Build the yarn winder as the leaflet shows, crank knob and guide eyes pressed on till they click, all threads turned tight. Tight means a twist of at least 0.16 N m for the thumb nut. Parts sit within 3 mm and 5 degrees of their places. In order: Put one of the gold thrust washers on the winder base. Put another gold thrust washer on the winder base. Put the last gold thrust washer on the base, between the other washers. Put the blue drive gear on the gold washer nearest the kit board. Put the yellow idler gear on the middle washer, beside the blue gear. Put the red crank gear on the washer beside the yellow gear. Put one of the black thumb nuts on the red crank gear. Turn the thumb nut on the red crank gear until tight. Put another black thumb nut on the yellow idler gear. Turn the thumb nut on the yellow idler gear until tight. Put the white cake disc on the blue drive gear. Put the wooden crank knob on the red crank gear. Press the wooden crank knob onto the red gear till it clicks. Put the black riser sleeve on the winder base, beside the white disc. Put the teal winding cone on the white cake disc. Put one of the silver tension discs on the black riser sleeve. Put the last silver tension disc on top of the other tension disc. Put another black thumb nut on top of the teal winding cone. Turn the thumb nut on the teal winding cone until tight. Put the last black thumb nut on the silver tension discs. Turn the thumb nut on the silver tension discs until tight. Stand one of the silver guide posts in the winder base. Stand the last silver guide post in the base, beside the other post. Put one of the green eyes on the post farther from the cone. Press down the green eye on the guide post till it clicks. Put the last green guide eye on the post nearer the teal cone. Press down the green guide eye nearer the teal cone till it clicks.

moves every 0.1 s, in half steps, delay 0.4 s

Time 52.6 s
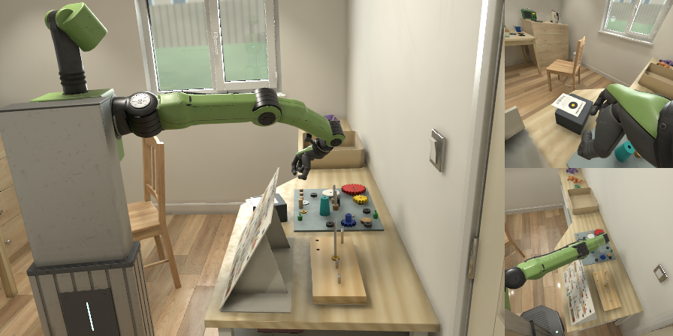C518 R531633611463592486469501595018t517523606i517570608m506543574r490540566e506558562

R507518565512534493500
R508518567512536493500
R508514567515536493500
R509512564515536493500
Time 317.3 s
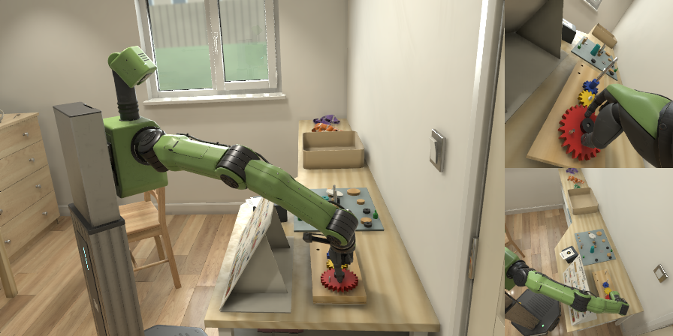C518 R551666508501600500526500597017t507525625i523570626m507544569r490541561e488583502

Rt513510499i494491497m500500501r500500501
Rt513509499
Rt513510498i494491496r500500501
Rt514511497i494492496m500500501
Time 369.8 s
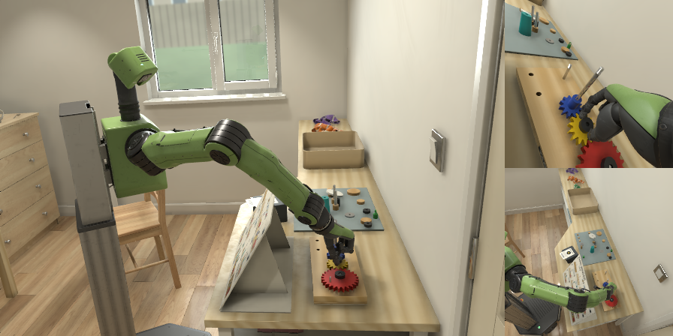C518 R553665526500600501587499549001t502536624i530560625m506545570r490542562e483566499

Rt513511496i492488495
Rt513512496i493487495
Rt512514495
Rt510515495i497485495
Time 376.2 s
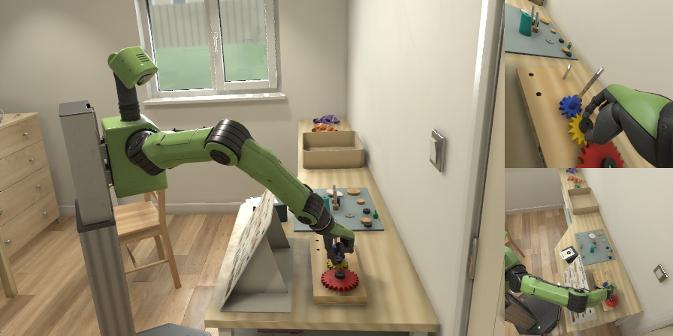C518 R553665526500600501587499549009t508531624i523565626m506545570r490542562e483566499

Rt501495500i499504500
Rt499495500i500503500
Rt493497500i506501500
Rt486502500i513497500
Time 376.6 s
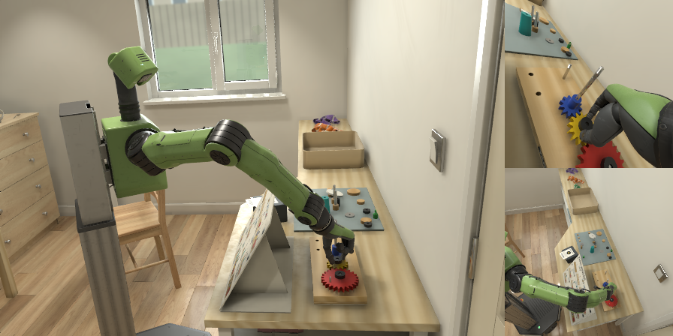C518 R553665526500600501587499549012t516529625i515567625m506545570r490542562e483566499

Rt483507500i516493500
Rt488509499i511492499
Rt498510499i503491498
Rt507513499i495488497
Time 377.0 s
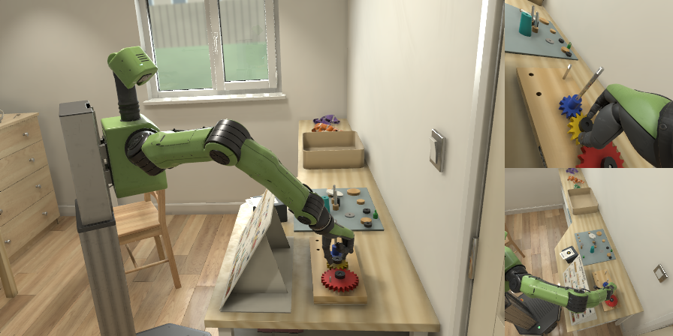C518 R553665526500600501587499549018t514524625i516571626m506545570r490542562e483566499

Rt512514498i492485496
Rt513509500i493488497
Rt513508499
Rt513509498i493489495
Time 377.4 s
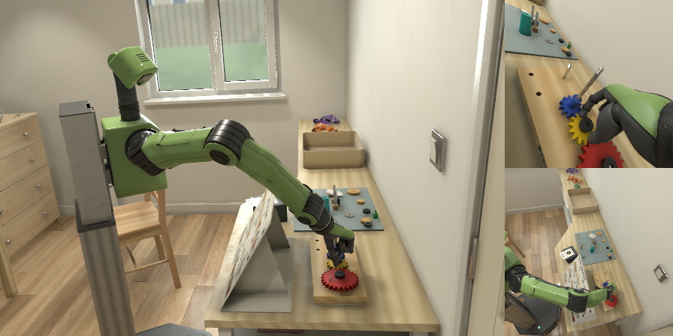C518 R553665526500600501587499549006t499533624i532562625m506545570r490542562e483566499

Rt513510497i493488495
Rt512511496i492488495
Rt513512496i493487495
Rt512514495i494486495
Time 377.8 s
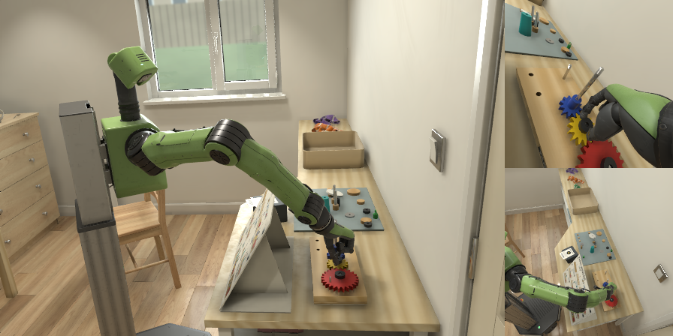C518 R553665526500600501587499549004t504534625i529561626m506545570r490542562e483566499

Rt510515495i495485495
Rt508515495
Rt502498500i497501500
Rt501495500i499504500
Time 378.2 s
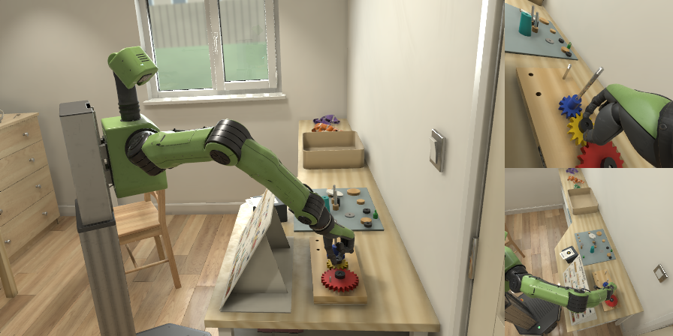C518 R553665526500600501587499549009t510531625i522565626m506545570r490542562e483566499

Rt500494500i500504500
Rt496496499i504503499
Rt488500500i510499500
Rt483505500i515495500
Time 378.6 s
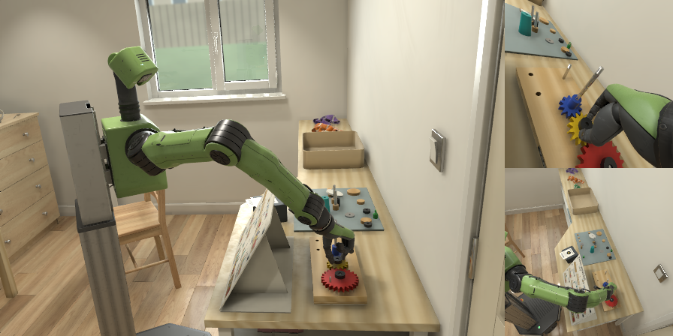C518 R553665526500600501587499549012t517529625i515567626m506545570r490542562e483566499

Rt485508500i514492500
Rt494510499i507491499
Rt504512499i498489498
Rt510515498i492486496
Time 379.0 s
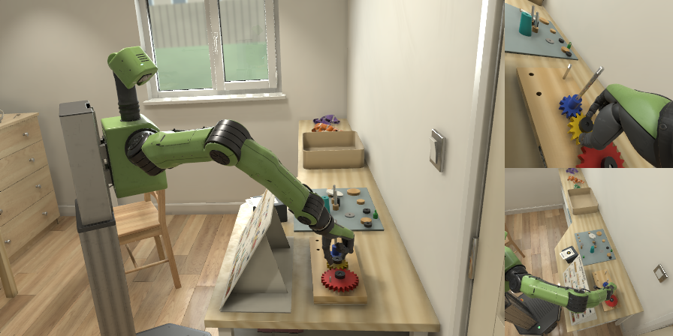C518 R553665526500600501587499549018t509525624i522570625m506545570r490542562e483566499

Rt513509500
Rt512508499
Ri493490496
Rt512509498
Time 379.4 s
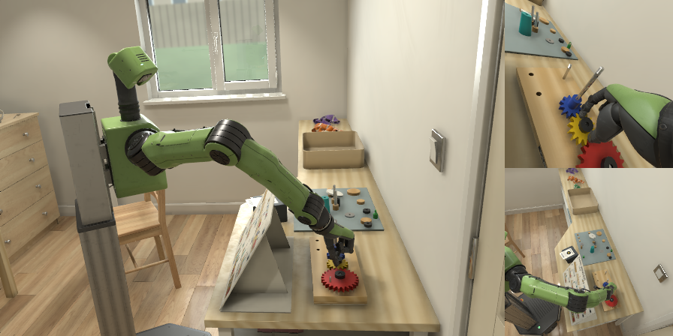C518 R553665526500600501587499549003t500535624i532560625m506545570r490542562e483566499

Rt513510497i492489495
Rt513511496i493488495
Rt513512495i493487495
Rt512514495i495486495
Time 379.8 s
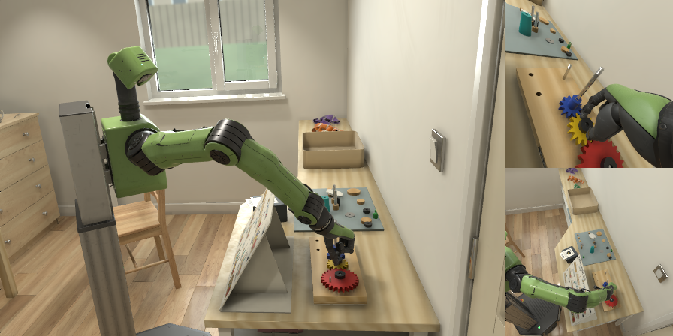C518 R553665526500600501587499549003t504535625i529561625m506545570r490542562e483566499

Ri497485495
Rt504499500i497500500
Rt502497500i498502500
Rt501495500i498504500
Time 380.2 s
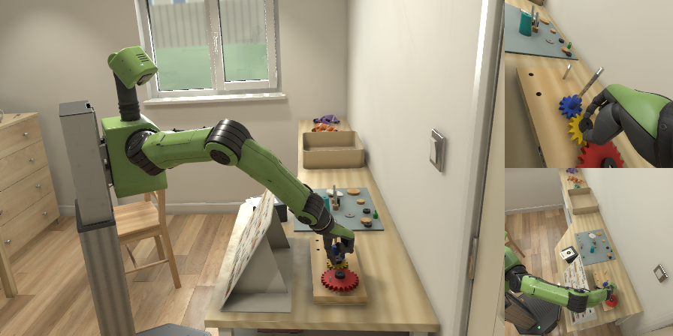C518 R553665526500600501587499549010t510530625i521565625m506545570r490542562e483566499

Rt498496499i501503499
Rt491498500i507501500
Rt485503500i514497500
Rt484507500i516493500
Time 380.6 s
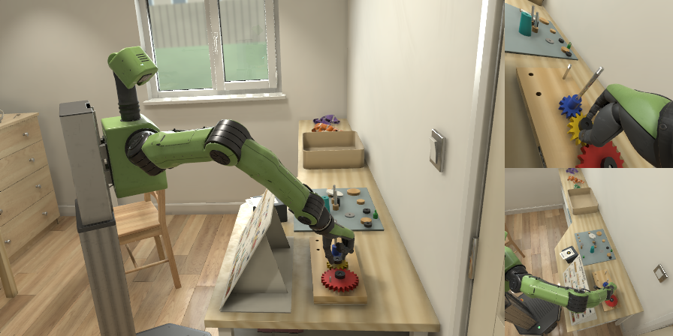C518 R553665526500600501587499549013t516528625i515568626m506545570r490542562e483566499

Rt490509500i510491500
Rt500511500i501490499
Rt509514499i494487497
Rt512515497i492485495
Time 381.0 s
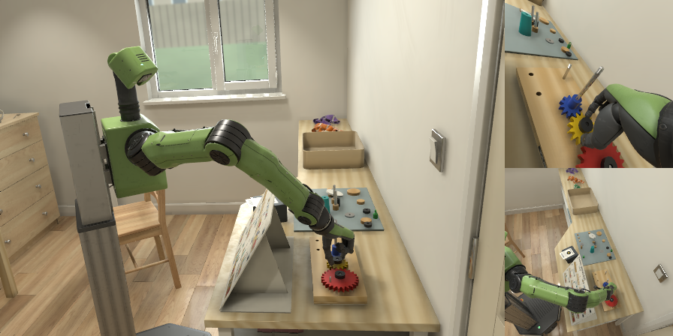C518 R553665526500600501587499549017t508525625i522570625m506545570r490542562e483566499

Rt512508499i493488496
Rt512508499i493489496
Rt512508498i492489495
Rt513509497i492489495
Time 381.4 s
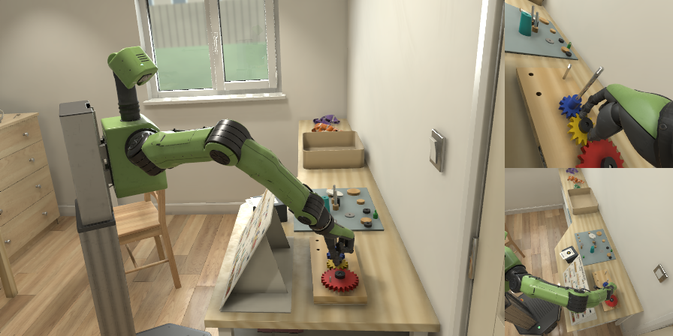C518 R553665526500600501587499549002t501535625i531561625m506545570r490542562e483566499

Rt514511496i493488495
Rt513512496i493487495
Rt513514495i494486495
hold
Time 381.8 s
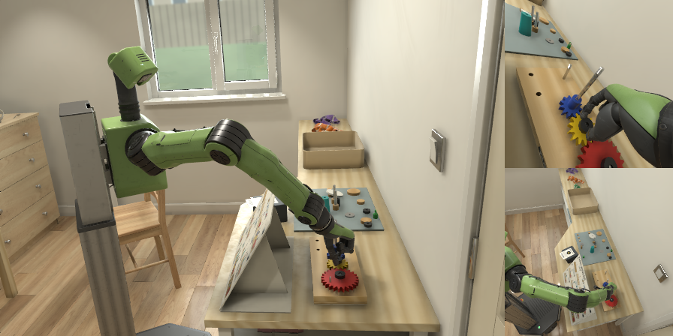C518 R553665526500600501587499549005t504533625i527563625m506545570r490542562e483566499

Rt509516494i498484495
Rt504498500i498500500
Rt502495500i498503500
Rt500495500i500503500
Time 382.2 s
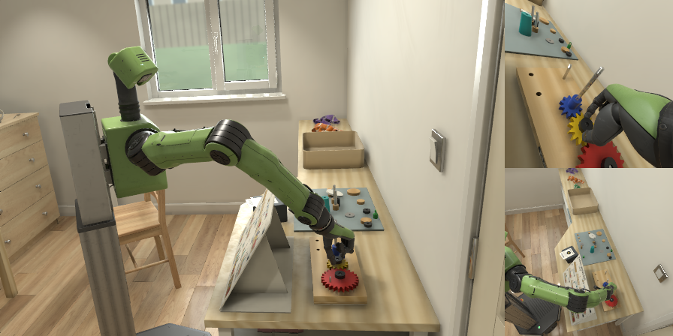C518 R553665526500600501587499549011t511529625i519567626m506545570r490542562e483566499

Rt494497500i505502500
Rt487501500i512498500
Rt483506500i516494500
Rt486508499i513492499
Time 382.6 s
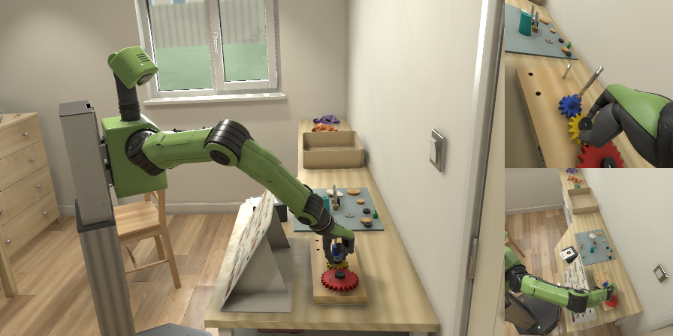C518 R553665526500600501587499549016t517526625i514570626m506545570r490542562e483566499

Rt495510500i504491499
Rt505513499i496488497
Rt512515498i492485496
Rt513509499i493488497
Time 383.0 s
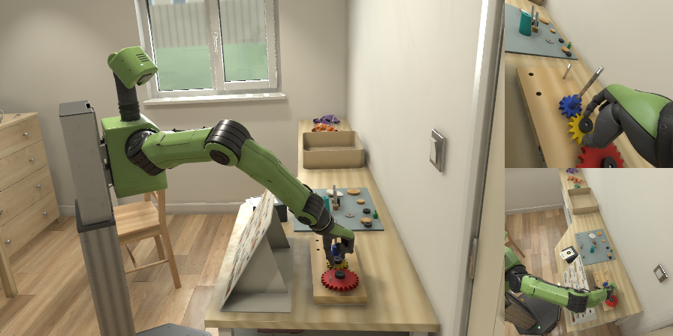C518 R553665526500600501587499549016t505526625i526568626m506545570r490542562e483566499

hold
Rt512508499i493489496
Rt511509498i493489495
Rt512510497
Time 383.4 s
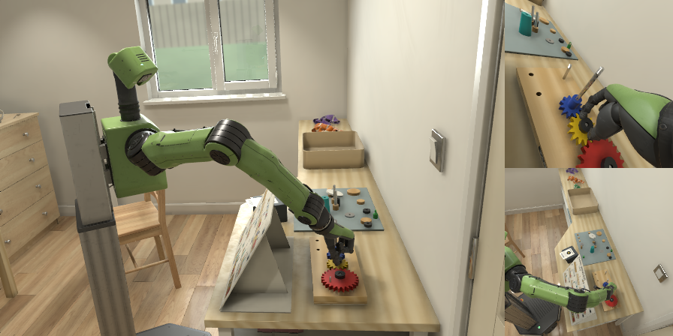C518 R553665526500600501587499549001t501537624i530560625m506545570r490542562e483566499

Ri494488495
Rt511512496i494488495
Rt511512496
Ri496486495
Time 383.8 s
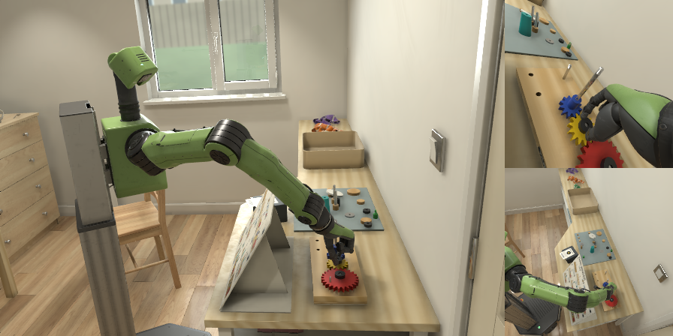C518 R553665526500600501587499549005t504533625i527562626m506545570r490542562e483566499

Rt501498500i499500500
Rt498496500i500503500
Rt497495499i501504499
Rt496497499i503502499
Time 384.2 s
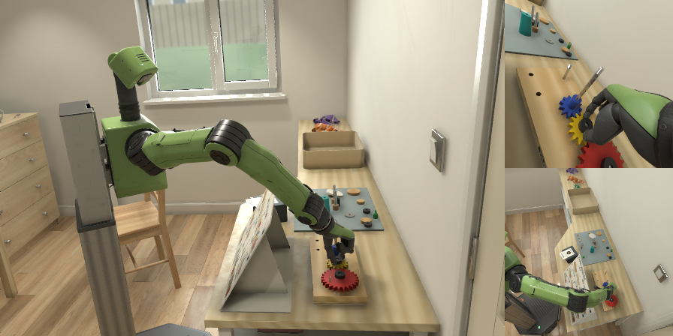C518 R553665526500600501587499549009t510531625i522565625m506545570r490542562e483566499

Rt493500500i506499500
Rt490504500i509496500
Rt490507500i509494500
Rt496508500i505493500
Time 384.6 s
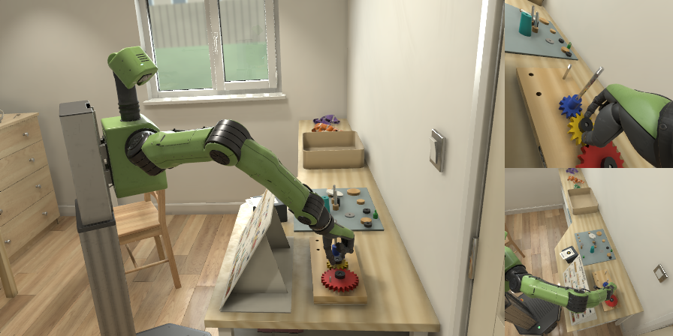C518 R553665526500600501587499549015t509526624i521569625m506545570r490542562e483566499

Rt504510500i498490499
Rt511513499i493486497
Rt512514498i492486495
Rt512508499i493489496
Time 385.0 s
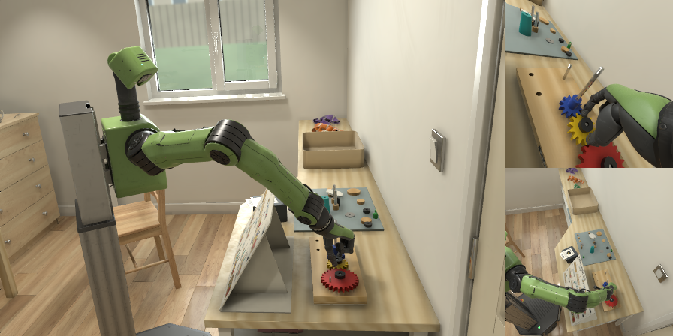C518 R553665526500600501587499549011t499529624i530566625m506545570r490542562e483566499

hold
hold
Ri495489496
Rt510509499
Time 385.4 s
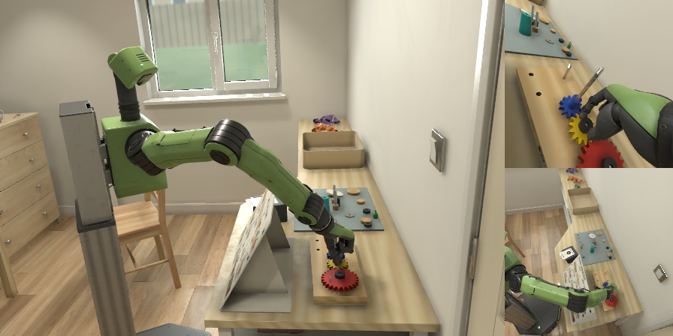C518 R553665526500600501587499549001t501537624i530560625m506545570r490542562e483566499

hold
hold
hold
Rt509510498
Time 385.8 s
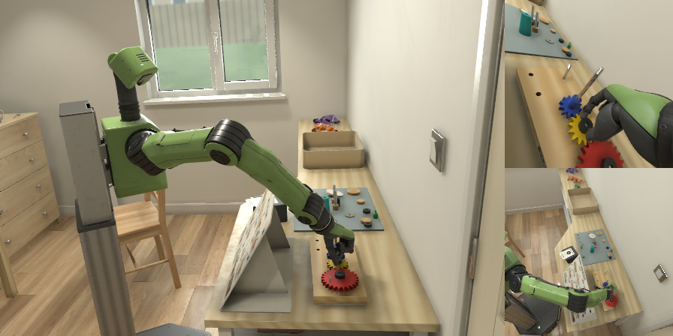C518 R553665526500600501587499549004t504534625i528561625m506545570r490542562e483566499

Rt504510498i496489496
Rt498502499i501497499
Rt494497499i504502499
Rt496496500i502504500
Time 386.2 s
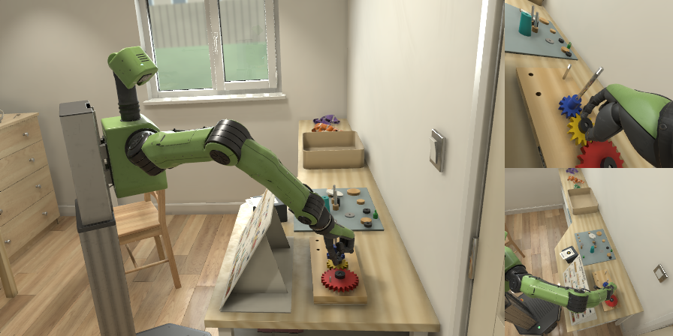C518 R553665526500600501587499549005t505534625i528562626m506545570r490542562e483566499

Rt502493500i496506500
Rt510493500i490507500
Rt514494500i487505500
Rt499501500i501499500
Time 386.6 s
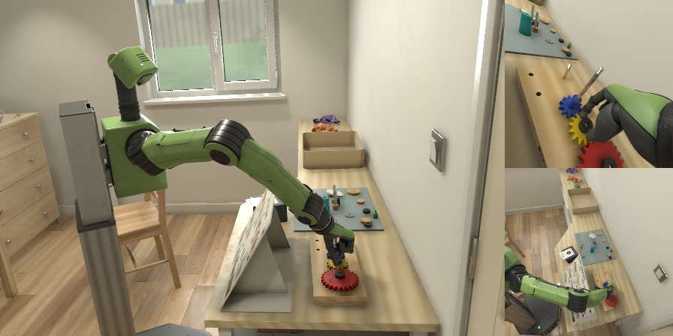C518 R553665526500600501587499549006t501533624i531563625m506545570r490542562e483566499

Rt501499500i498500500m500499502r500499501
Rt505498500i495500500m500499505r500498504
hold
Rt505507500i495498500
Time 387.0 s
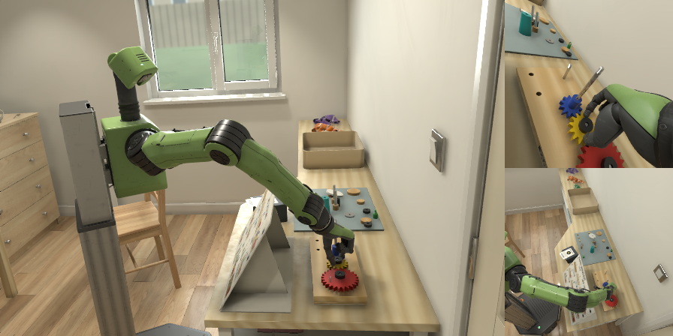C518 R553665526500600501587499549017t509526624i521570625m506545570r490542562e483566499

Rt501506500i498496500
Rt500506500i499495500
Rt500501500i500499500
Rt500506498i501494498m500500499r500500499
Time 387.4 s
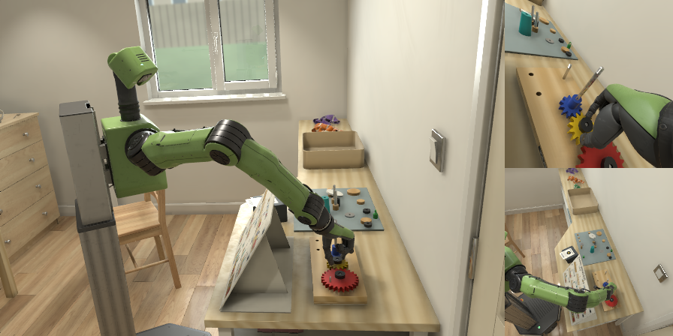C518 R553665526500600501587499549018t514524625i517570625m506543574r490540565e483566499

Rt501512496i502489497m500500497r500500497
Rt501515495i502486496
Rm500500497r500500497
Rm500500497r500500497
Rm500500497
Rm500500497r500500497
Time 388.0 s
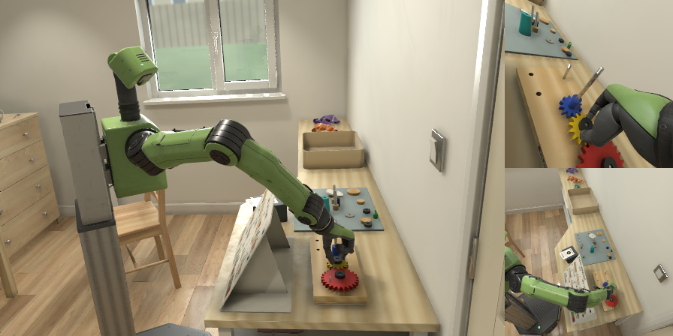C518 R553665526500600501587499549010t515530624i515567625m506544573r490540564e483566499

hold
Rm500500497r500501497
hold
Rm500500497r500501498
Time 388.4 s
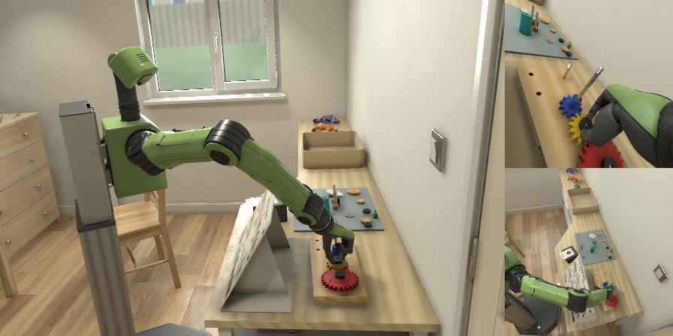C518 R553665526500600501587499549010t515531624i515567625m507544569r490540561e483566499

hold
hold
Rt502513496m500501498r500502499
hold
